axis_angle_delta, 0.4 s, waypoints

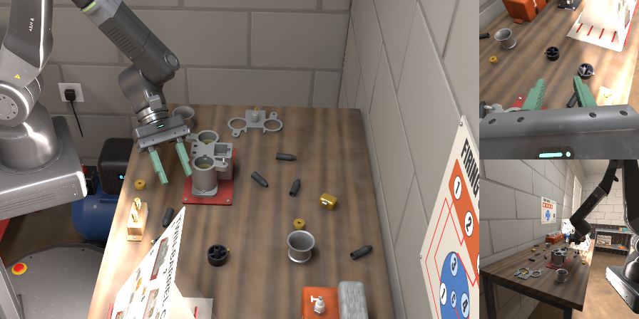R 349 -309 121, 8 -79 -61, -100 -9 0, 46. Base. Camera 116 -1260 1028, 28 69 -67, 93 -37 0

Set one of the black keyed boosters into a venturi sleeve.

position: -5.8 -6.3 -1.5; rotation: 0.05 0.02 -1.00 11.7
base: 0.0 0.0 0.0
